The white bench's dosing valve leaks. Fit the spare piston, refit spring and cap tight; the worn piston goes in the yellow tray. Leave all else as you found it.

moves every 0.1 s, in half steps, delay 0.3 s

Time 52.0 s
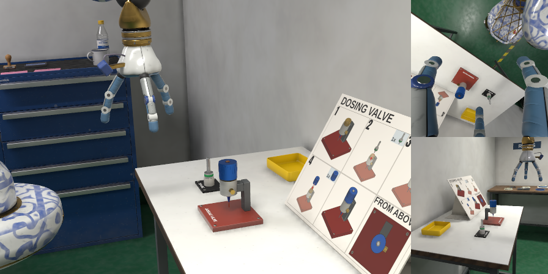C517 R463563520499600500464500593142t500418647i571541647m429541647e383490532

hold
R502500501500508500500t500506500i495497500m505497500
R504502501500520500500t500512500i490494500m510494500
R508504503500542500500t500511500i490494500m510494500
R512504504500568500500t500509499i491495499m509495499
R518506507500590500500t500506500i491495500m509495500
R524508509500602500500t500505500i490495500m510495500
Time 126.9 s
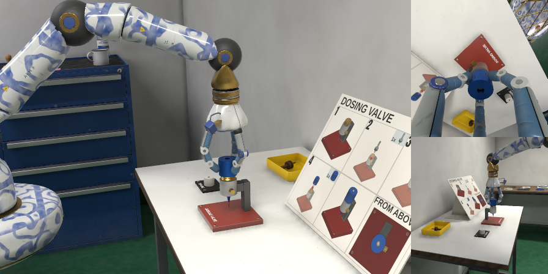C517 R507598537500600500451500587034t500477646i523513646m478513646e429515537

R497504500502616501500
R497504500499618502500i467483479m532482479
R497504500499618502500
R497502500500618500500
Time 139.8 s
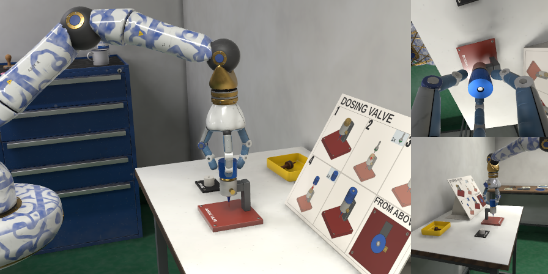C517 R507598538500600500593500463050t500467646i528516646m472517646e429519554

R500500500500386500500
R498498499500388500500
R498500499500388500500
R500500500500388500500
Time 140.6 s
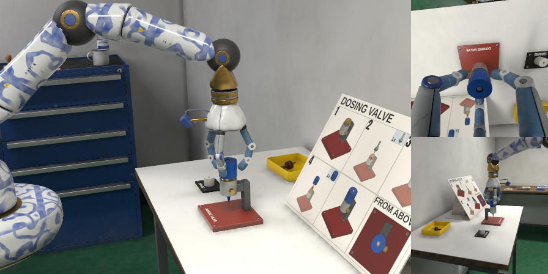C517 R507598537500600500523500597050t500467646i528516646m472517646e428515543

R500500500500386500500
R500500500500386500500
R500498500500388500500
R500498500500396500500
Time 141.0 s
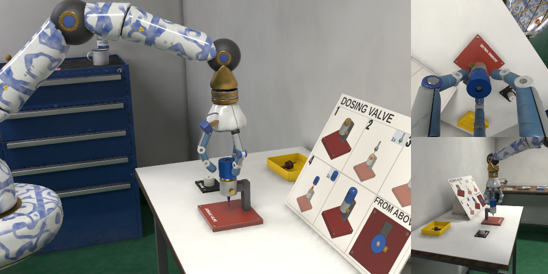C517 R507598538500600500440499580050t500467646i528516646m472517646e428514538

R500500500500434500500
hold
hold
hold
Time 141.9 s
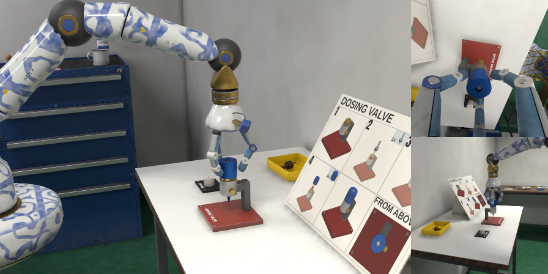C517 R507598538499600500401499510048t500468646i527516646m472516646e429514532

R500500500500504500500t500499500i496498500m504497500
R500500500500510500500t500505498i494496497m506496497
R500500500500518500500t500516493i481489490m519489490
R500500500500538500500t500525489i471484482m529483482
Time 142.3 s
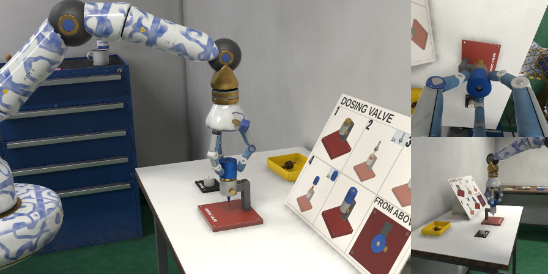C517 R507598538499600500401499512039t500472647i523514647m477514647e429514533

R498498499500558500500t500526487i469483480m530482480
R498498499500584500500t500525488
R498498499500606500500
R498498499500614500500
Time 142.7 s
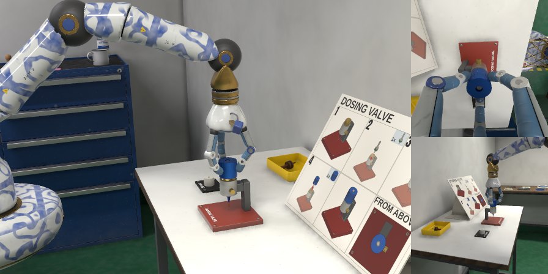C517 R507598538499600500404499528035t500473646i522513646m479513646e429514533

R498498499500616500500
R498498499500616500500
R498498499500616500500e501504531
R498498499500616500500
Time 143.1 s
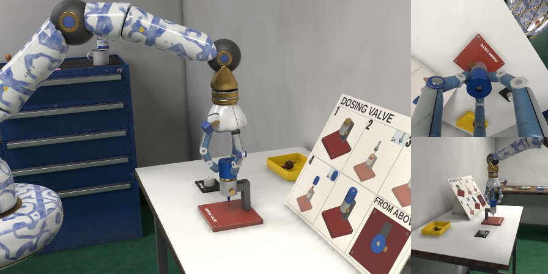C517 R507598538500600501448499585035t500474645i521513646m479513646e429514537

R498498499500616500500
R498498499502616501500
R497498500502616501500
R497498500500616500500
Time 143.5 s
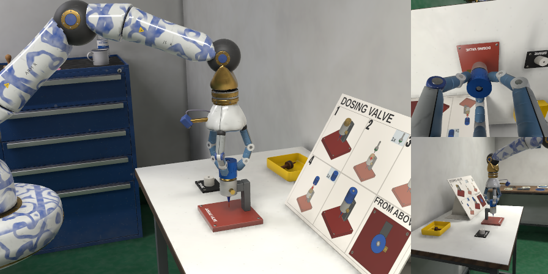C517 R507598538500600500543500590035t500474645i521513646m479514646e428515543

R497498500500616500500
R497498500500618500500i470481480m529480480e503512528
R497498500502616501500
R497498500502616501500
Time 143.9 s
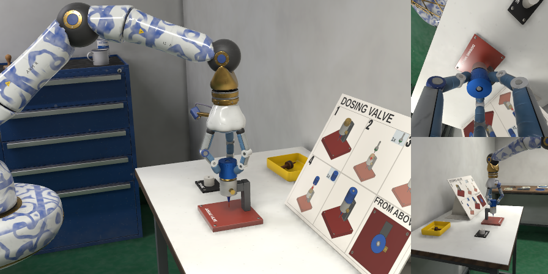C517 R507599538500600500597500524035t500474645i522513646m479514646e429516548

R497498500500616500500
R497498500500616500500
R497500500500614500500e503516528
R497500500500616500500
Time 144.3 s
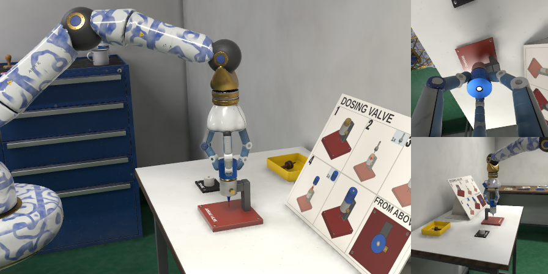C517 R507599537500600501579501439035t500474645i522513646m479513646e429519553

R499498502500616500500
R499498502502616501500
R499500502500616500500
R499498502500616500500e504520527
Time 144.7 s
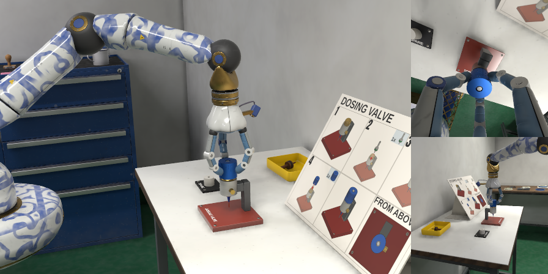C517 R507599537500600500504500400035t500474645i522513646m479513646e430522558

R499498502500616500500
R499500502500616500500
R500498500500616500500
R500498500500616500500
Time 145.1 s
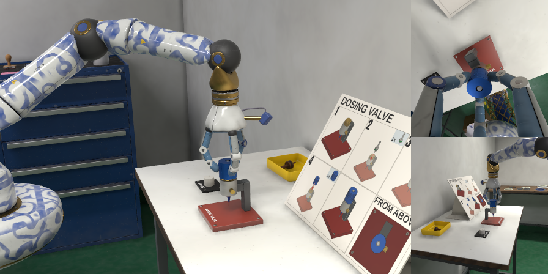C517 R507599537500600501425500434035t500474645i522513646m479513646e431526563

R500498500500608500500e505522517
R498498499500566500500
R498498499500522500500
R498498499500504500500
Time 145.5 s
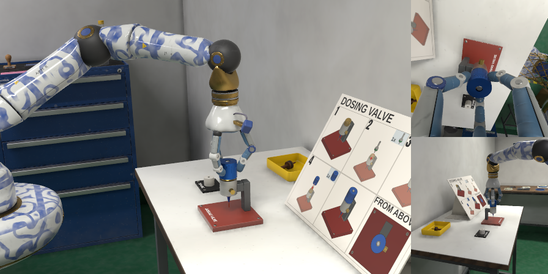C517 R507599537500600500400500505035t500474646i522513646m479513646e432530567

hold
hold
R500498500500498500500t500519492i477485487m522485487
R500498500500496500500t500507498i491495497m508495497
R498498499500492500500t500499500i501500500m500501500
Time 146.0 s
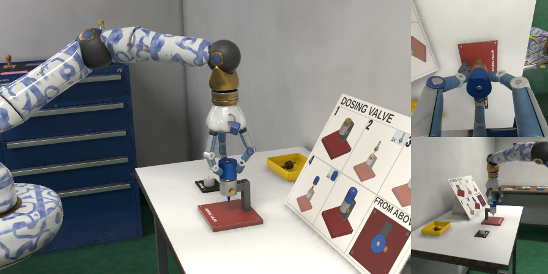C517 R507599537500600500406500534035t500474646i522513646m479513646e432532568

R498500499500482500500t500499500i501500500m499501500
R500500500500446500500t500499500i502500500m499501500
R500500500500408500500t500498500i502501500
R500498500500390500500t500497499i503501499m498502499e496484486
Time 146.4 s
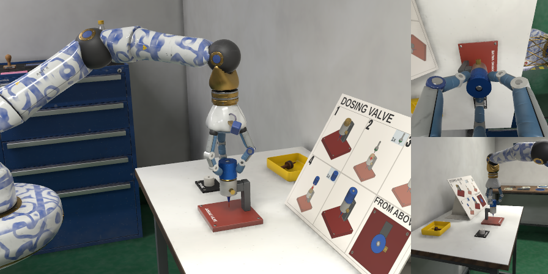C517 R507599537500600500405500532036t500473646i522513646m478513646e432532568

R500498500500386500500
R500500500500386500500t500499500i502501500m498502500
R498500499500388500500i502501501m497501501
R498498499500388500500t500499501i502501501
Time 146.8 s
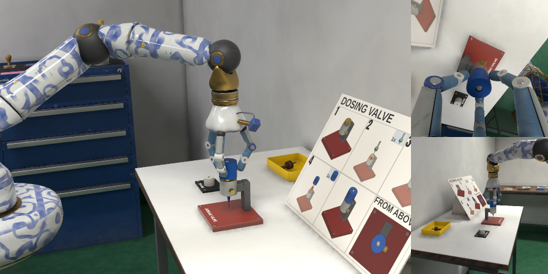C517 R507599537500600500402500483041t500470646i524514646m476514646e431529566

R500498500500386500500e495484483
R500500500500386500500
R500500500500388500500i501501500
R500498500500388500500
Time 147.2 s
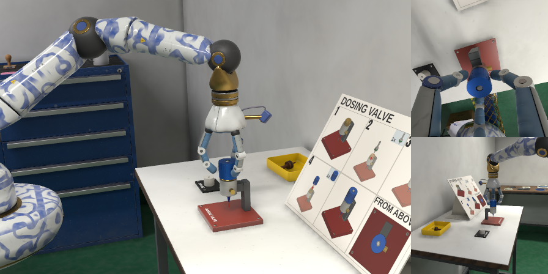C517 R507599537500600500459500409047t500468646i527516646m473516646e430524561

R500498500500386500500
R500500500500386500500
R500500500500388500500e497490482
R500500500500388500500
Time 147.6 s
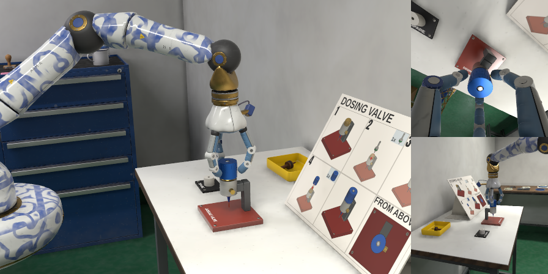C517 R507599537499600500542500409049t500468646i528516646m472516646e430521557

R500498500500388500500
R500498497500388500500
R500500500500388500500
R500500500500386500500
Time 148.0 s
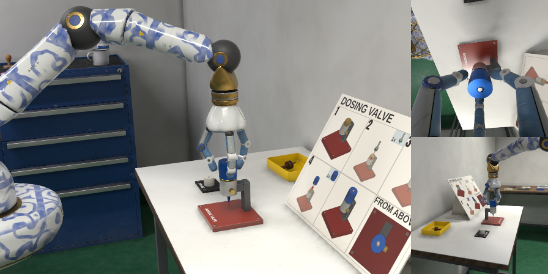C517 R507599538500600500597500474049t500468646i528517646m472516646e429518552

R500500500500388500500e499494482
R500498500500388500500
R500498500500386500500
R500500500500386500500
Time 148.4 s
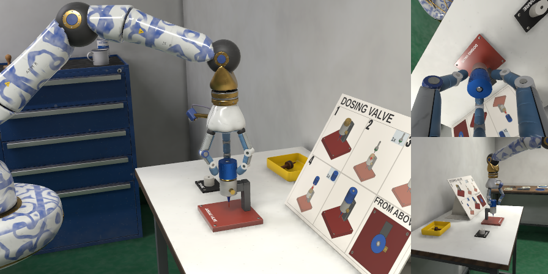C517 R507599538500600500583500556049t500468646i528517646m472516646e429516546

R500500500500388500500
R500500500498388499500
R498498499498386499500
R498498499500388500500e501498483
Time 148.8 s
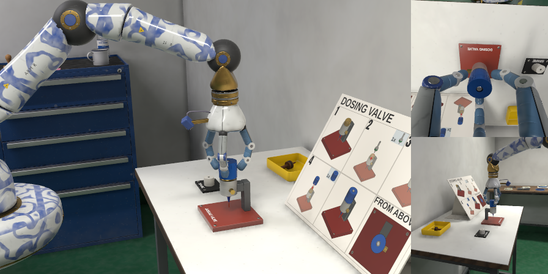C517 R507599538500600501511499599049t500468646i528517646m472516646e429515541

R500500500500388500500
R500500500500388500500
R500498500500396500500
R500500500500434500500
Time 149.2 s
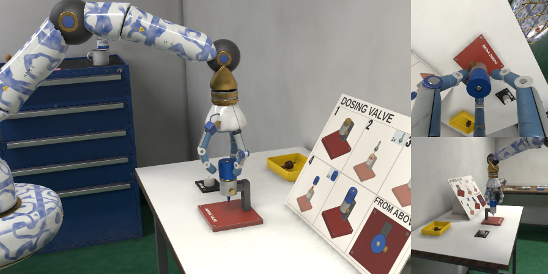C517 R507598537500600500432500573049t500468646i528517646m472516646e429514536

hold
hold
R500498500500500500500
hold
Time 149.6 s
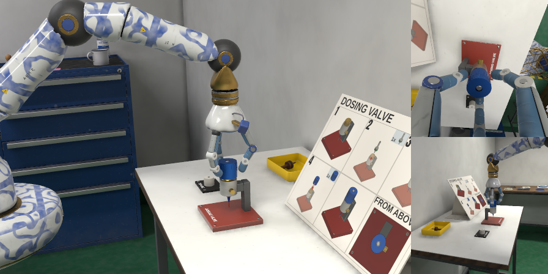C517 R507599538500600500401500511049t500468646i528517646m472516646e429514532

Rt500502500i498499500m502499500
R500500500500502500500t500504500i496497500m504498500
Rt500504500
R500500500500502500500t500504500i496498500m504498500
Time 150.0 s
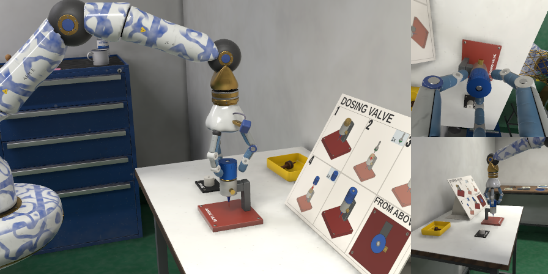C517 R507598538500600500400500509049t500468646i528517646m472516646e429514532

R500500500500504500500t500504500i496498500m504498500
Rt500499500i496498500m500499500
R498500499500504500500t500501500i499500500m501499500
R498500499500510500500t500511496i488493494m513492494
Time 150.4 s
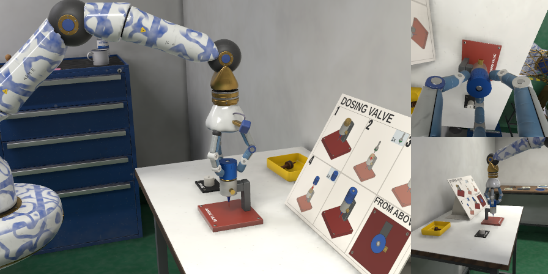C517 R507599538500600500401500510041t500472646i525514646m476514647e429514532

R500500500500518500500t500520492i479488489m524486488
R500500500500536500500t500520491i477487487m525485486
R500498500500558500500i478488488m523485487
R500498500500586500500
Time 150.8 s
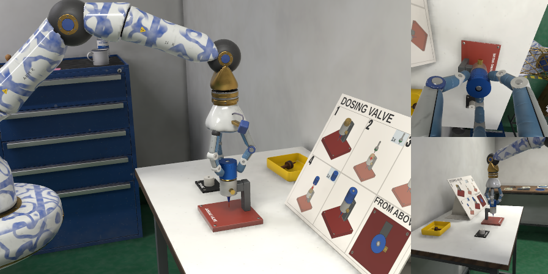C517 R507599537500600500401500514039t500472647i523513647m476514647e429514532

R500498500500606500500t500520491i477488487m524484486
R500498500500614500500t500522490i474486485m527482484
R500498500500616500500t500524488i471484482m529481481e499504530
R498498499500618500500t500525487i470483480m531480479
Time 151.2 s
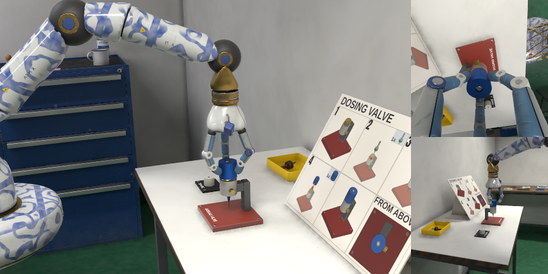C517 R507599538500600500412500547035t500474646i522512646m478514646e429514535

R498498499500618500500i470483481
R500498500500616500500
R500498500500616500500
R498498499502616501500
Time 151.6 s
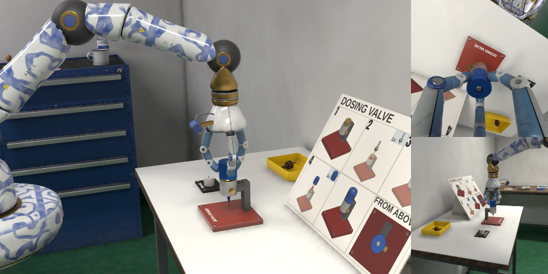C517 R507599538500600500490500600035t500474646i521512645m478514646e428515540

R498498499502616501500t500525488i470484481m530478479
R498498499500618500500e502510530
R498498499500618500500
R498498499500616500500
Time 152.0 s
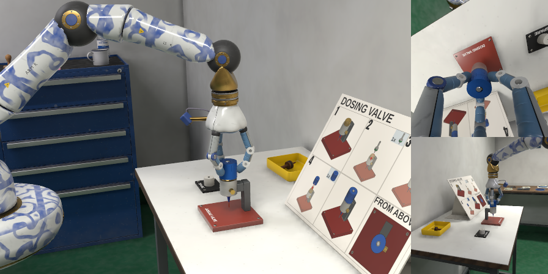C517 R507599538500600501571500571035t500475645i521513645m478515646e429516545

R498498499500616500500
R498498499500618500500
R498498499502618501500
R497498498502616501500e504516527
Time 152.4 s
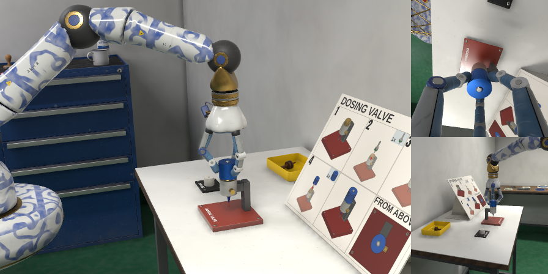C517 R507599538500600500599500489035t500475645i521513646m478514646e429518551

R497498498500616500500
R497500500500616500500
R497500500500616500500
R497498500500616500500
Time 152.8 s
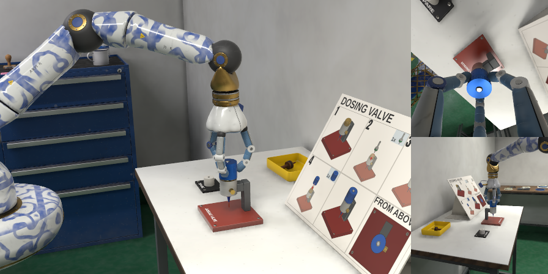C517 R507599537500600501554501416035t500475646i522513646m478514646e430521556

R497498500500614500500
R497500500500594500500e504518521
R497500500500572500500
R497498500500556500500
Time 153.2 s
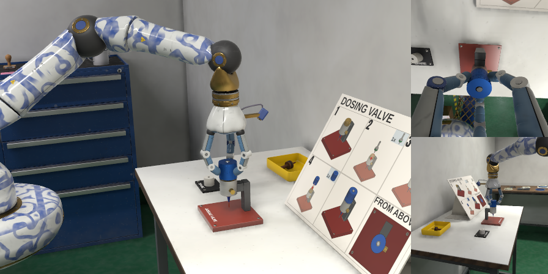C517 R507599537500600500469500405035t500475646i521513646m478514646e430524561

R497498500500546500500
R499498502500536500500
R499498502500532500500i468486481m529478480
R500498500500530500500
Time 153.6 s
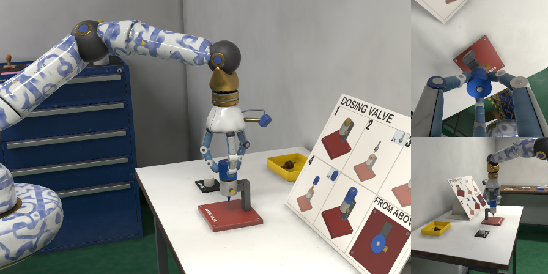C517 R507599537500600500421500439035t500474646i522512645m478514646e431527564

R500498500500530500500
R498498499500530500500
R498498499500530500500
R500498500500522500500
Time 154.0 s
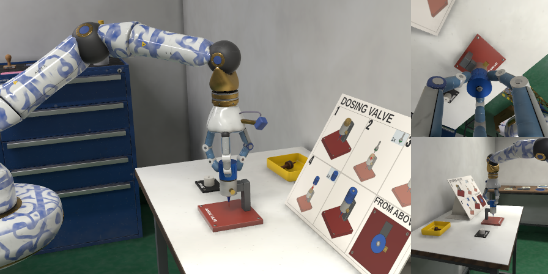C517 R507599537500600500408500461035t500474646i523511646m479514646e431528565

R500498500500514500500i467488481m527477480
R498498499500512500500
R498498499500512500500
R498498499500512500500i465490480m526475480
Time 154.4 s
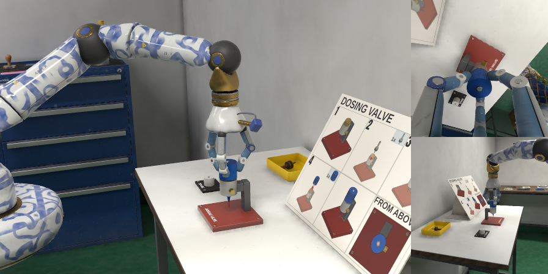C517 R507599537500600500402500478035t500474646i523511646m479514646e431529566

R500500500500496500500
hold
Ri464491480m525474480
hold
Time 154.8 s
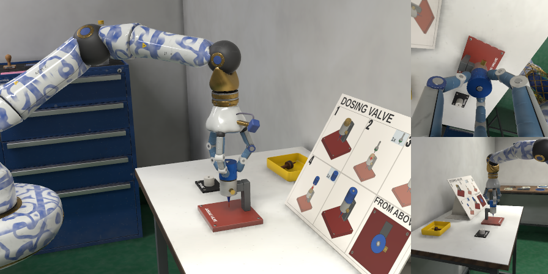C517 R507599537500600500401500486035t500474646i524509646m480515646e431529566

hold
R500498500500504500500t500513495i482493492m515488492
R500498500500506500500t500501500i499500500m501500500
R500500500500504500500t500499500i500501500m499500500
R498500499500500500500t500499500i500501500m498500500
R498498499t500498500i500501500m498500500
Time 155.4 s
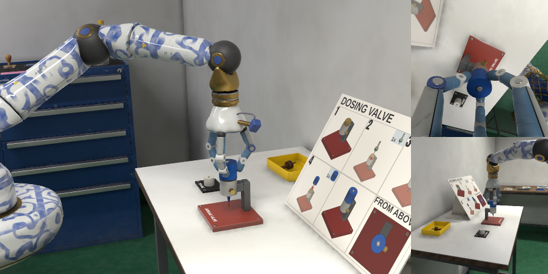C517 R507599537500600500402500482035t500474646i523510646m479514646e431529566

R500496500t500498500i501502500m498500500
R500484500t500491500i507506500m492503500
R500470500t500486500i512510500m487506500
R496444499t500482500i515511500m483508500
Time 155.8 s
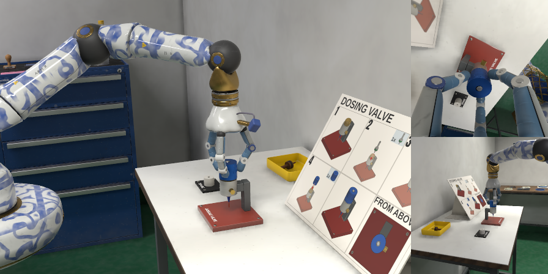C517 R507599537500600500402500483040t500471646i526511646m477516646e431529566

R491424498t500483500i515510500m484508500
R474420494t500490500
R455430489t500495500m494503500
R432444482
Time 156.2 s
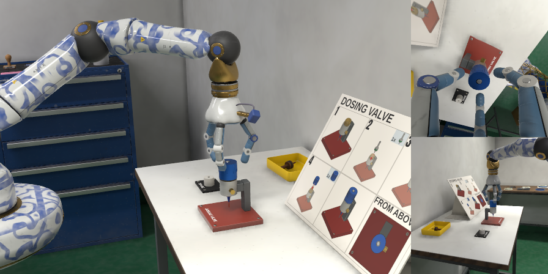C517 R507592537500600500401500483067t500458647i536520647m466521646e430527565

R421458480e438450514
R427472483e443460514
R442482487m499500500e454470507
R460490489500500503500e470480502
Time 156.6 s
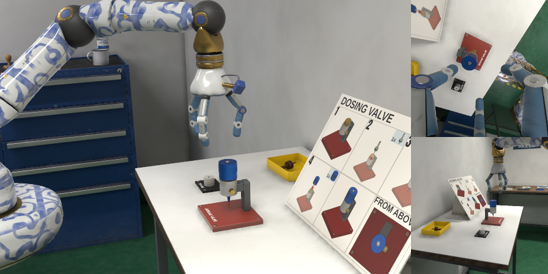C517 R499578536500600500401500483088t500447647i546526647m455526646e421516564

R477494494
R488496498
R496498499
hold
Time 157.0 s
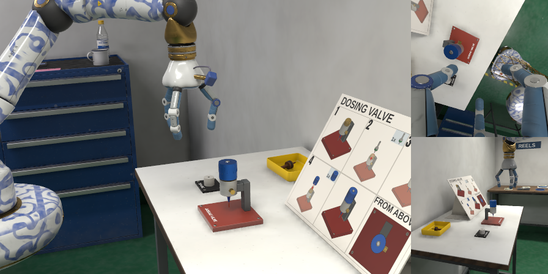C517 R485573532500600501401501483089t500447647i546526647m455526647e411509566

hold
hold
hold
hold
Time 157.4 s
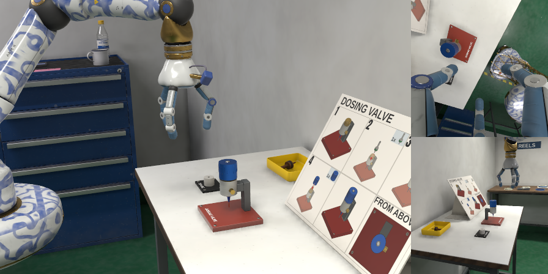C517 R483572531499600501401500483090t500447647i546526647m454526647e410508566

hold
hold
hold
hold
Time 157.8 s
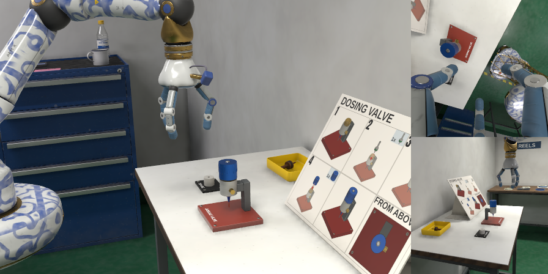C517 R483572531499600501401499483090t500447647i546526647m454526647e410508566

hold
hold
hold
hold
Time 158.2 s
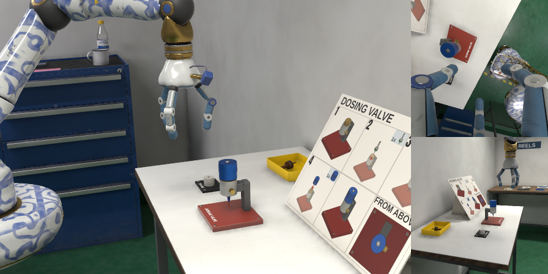C517 R483572531499600501401499483090t500447647i546526647m454526647e410508566

done
